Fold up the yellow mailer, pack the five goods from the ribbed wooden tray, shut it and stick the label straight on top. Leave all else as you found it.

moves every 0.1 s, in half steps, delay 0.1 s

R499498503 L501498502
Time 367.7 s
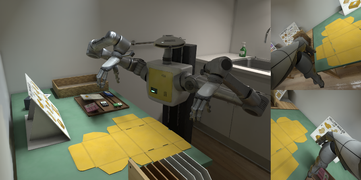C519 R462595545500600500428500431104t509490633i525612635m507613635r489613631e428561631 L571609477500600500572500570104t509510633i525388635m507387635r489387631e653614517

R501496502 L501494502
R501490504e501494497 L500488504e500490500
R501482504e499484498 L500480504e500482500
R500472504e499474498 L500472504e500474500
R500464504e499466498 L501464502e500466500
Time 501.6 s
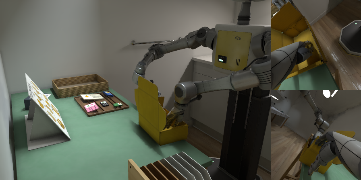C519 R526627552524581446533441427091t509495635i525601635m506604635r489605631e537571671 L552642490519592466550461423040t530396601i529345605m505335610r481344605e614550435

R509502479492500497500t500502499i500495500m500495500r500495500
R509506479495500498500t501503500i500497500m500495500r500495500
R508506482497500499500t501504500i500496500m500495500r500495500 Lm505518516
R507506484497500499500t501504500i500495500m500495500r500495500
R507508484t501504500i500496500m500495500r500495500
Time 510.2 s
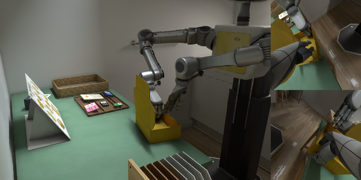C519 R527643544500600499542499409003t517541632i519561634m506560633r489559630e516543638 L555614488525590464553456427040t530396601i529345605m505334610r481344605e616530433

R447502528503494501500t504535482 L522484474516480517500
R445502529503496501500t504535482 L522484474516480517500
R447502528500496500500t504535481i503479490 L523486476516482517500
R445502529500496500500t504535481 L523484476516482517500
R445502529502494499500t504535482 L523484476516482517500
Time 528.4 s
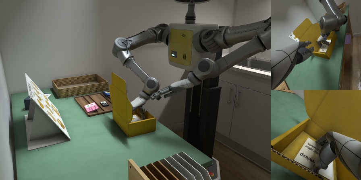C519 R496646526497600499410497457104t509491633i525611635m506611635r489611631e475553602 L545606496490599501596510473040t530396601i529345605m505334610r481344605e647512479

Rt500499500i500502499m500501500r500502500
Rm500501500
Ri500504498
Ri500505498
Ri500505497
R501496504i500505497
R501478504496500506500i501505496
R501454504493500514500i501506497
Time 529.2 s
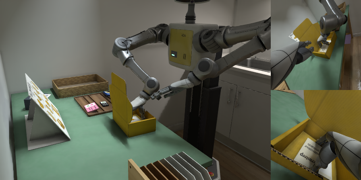C519 R496645526496600498410496457104t509490633i525611635m507612635r489613631e475553602 L545606496490599501596510473040t530396601i529345605m505334610r481344605e647512479

R503430503493500516500t500499500i500501500m500501500e500458489
R505412507494500513500i500498502e498442490
R511414522e489444504
R516426541r500501500e483452516
R525452568e483470518
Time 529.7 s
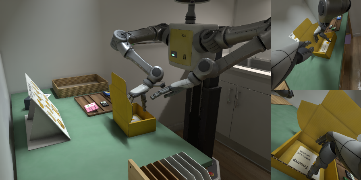C519 R497626529486599493411485457104t509490633i525613635m507613635r489613631e473542602 L545606496490599501596510473040t530396601i529345605m505334610r481344605e647512479

R532478589e480488525
R523494601502492499500e470494542
R508498605503482497500e459488560
R490500599506474493500e452478580
R477502591507468491500e449470598
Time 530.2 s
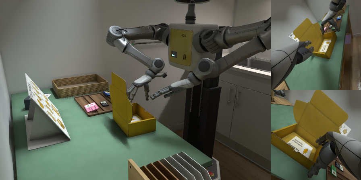C519 R502621554488599492415486449104t509489633i525613635m507613635r489614631e465536612 L545606496490599501596510473040t530396601i529345605m505334610r481344605e647512479

R471502587506466489500e452466612
R470500586504466490500e459470622
R470500586504466490500e465470633
R470500586504466490500e476466637
R472500585504464490500
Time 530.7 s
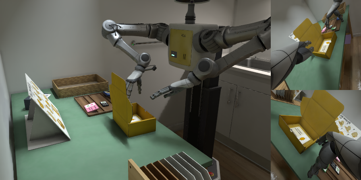C519 R494621577499600495435495424104t509489633i525613635m506613635r489614631e452528643 L545606496490599501596510473040t530396601i529345605m505334610r481344605e647512480

R469502584504464490500
R464502577504466490500
R458502567504466490500e518458609
R447502545503464490500e520452576
R435502526503464492500e518462549
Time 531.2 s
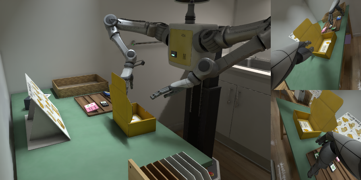C519 R484622596508600500464502407104t509489633i525613635m506613635r489614631e452519678 L545606497490599501596510473040t530396601i529345605m505334610r481344605e647512479

R420502504501464493500e510474520
R410502485500464494500
R406504475499464496500
R404504472499466496500
R404504472498466494500
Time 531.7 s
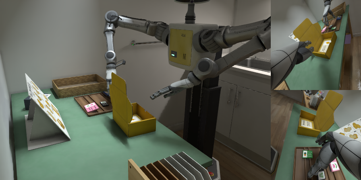C519 R462623593512599504498504400104t509489633i525613635m506613635r489614631e454513681 L545606497490599501596510473040t530396601i529345605m505334610r481344605e647512479

R404502472498464494500
R406504471499466496500
R406506469499466496500e487558436
R406504469499464496500e488586438
R410504474499468498500
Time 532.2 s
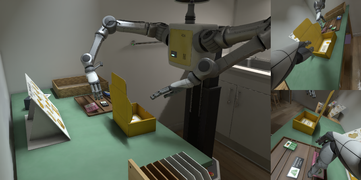C519 R435625584516599507532502405104t509489633i525613635m506613635r489614631e451522666 L545606496490599501596510473040t530396601i529345605m505334610r481344605e647512480

R443502486499480498500
hold
R501498502
hold
R501502502t500499499i500502499m500502499r500501499
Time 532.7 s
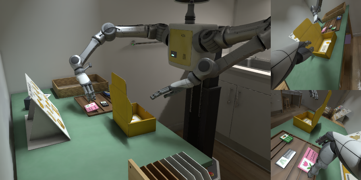C519 R425625581516598509544501410104t509489633i525613635m506613635r489614631e450533656 L545606497490599501596510473040t530396601i529345605m505334610r481344605e647512480

R501524502501502502500t499495497i500505497m500505497r500504497
R504550500501504502500t499491495i500512494m500508495r500508495
R505558502i500511494m500507495r500508495
R505554502499504503500i500508495
R503546503t500498499i500504496m500502499
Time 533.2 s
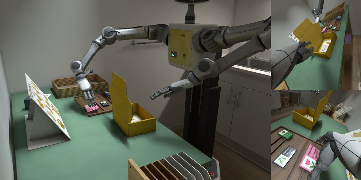C519 R426636581516598509542501409104t508481628i525619632m507621630r489622626e451540654 L545606496490599501596510473040t530396601i529345605m505334610r481344605e647512480

R501538504
R503530503500500500500
R503522501
R501512502
hold
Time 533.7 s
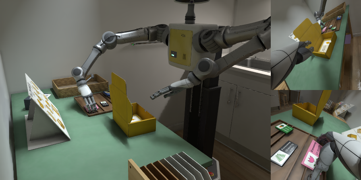C519 R426645581515598509541502409104t508480628i525622629m507623629r489624625e451548653 L545606496490599501596510473040t530396601i529345605m505334610r481344605e647512480

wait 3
Rt500504502i500498501m500497502r500497502
Rt501506503i500497502m500495503r500495503
Rt501506503i500497502m500495503r500495503
Rt500504502i500497502m500495503r500495503
Rt500502502i500497503m500495503r500495503
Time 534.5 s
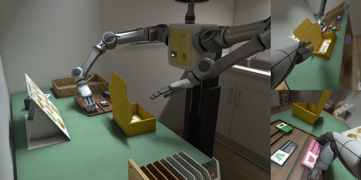C519 R426645581515598509541502409104t508485630i525620630m507618632r489619628e451548653 L545606496490599501596510473040t530396601i529345605m505334610r481344605e647512480

Rt500502501i500496502m500494502r500495502
Rt501504502i500494503m500493502r500495501
Rt501506501i500493502m500493501r500495501
Rt501504501i500495502r500495500
Rt500498500i500497501r500494500
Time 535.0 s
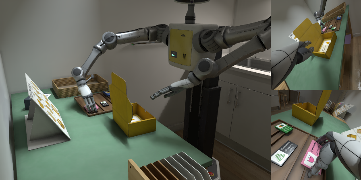C519 R426645581515599508541501409104t509490633i525613635m507614635r489611631e451548653 L545606496490599501596510473040t530396601i529345605m505334610r481344605e647512480

Rt500497499i500502499r499500500
Ri500503499
hold
hold
hold
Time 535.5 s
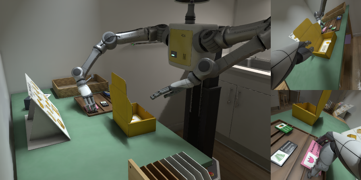C519 R426645581515599508541501409104t509488632i525614634m507613634r488610631e451548653 L545606496490599501596510473040t530396601i529345605m505334610r481344605e647512480

Rt501513503i500496501m499500500r500498500
Rt501521504i500492503m500497501r501497501
Rt501527503i499489503m500495501r501496501
Rt500523502i499488503m500494501
Rt500521502i499487503m499494501r500494501
Rt500520502
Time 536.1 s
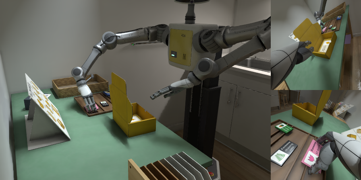C519 R426645581515599508541501409101t510496634i525612635m507612635r489611631e451548653 L545606496490599501596510473040t530396601i529345605m505334610r481344605e647512480

Rt500520502
Rt500521502
Rt500521502r500494501
R501492504t500521502
R501474504t500521502
R504448505t499521502m500496500
R513424506t499521502
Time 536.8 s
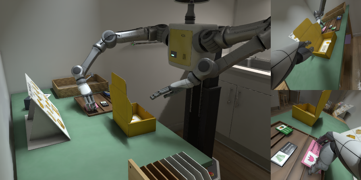C519 R426641581515599509541502409100t510495634i525612635m506611635r488611631e451546653 L545606496490599501596510473040t530396601i529345605m505334610r481344605e647512480

R532422509498500501500t499521502
R562444516497498503500t499521502r500494501
R586466521498498505500t499521502
R598480523497500503500t499521502
R600488524495500504500t499521502
